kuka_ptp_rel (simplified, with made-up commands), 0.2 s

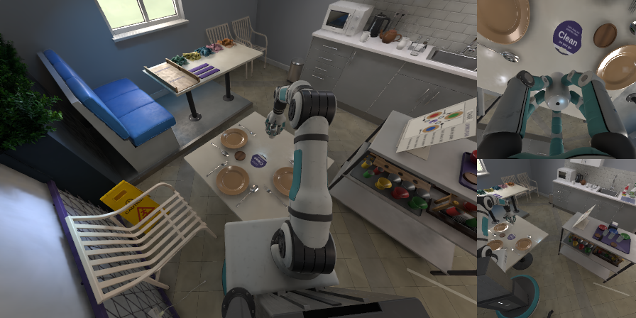R joints 9 49 72 0 58 -18, 713 -98 248, 0 0 -100, 99 16 0, 36, tips 0 -25 146, 25 -8 146, 16 22 147, -15 21 146, -23 -8 146. Torso joints 751. Base. Head -5 54. Camera 16 179 947, 58 -5 -81, -9 -100 0

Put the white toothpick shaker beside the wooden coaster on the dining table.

PTP_REL {A1 -2.09, A2 2.64, A3 1.13, A4 -0.02, A5 -3.74, A6 1.58}
GRIP(21.2)
SET_thumb({thumb_x 0.0, thumb_y -0.9, thumb_z 0.0})
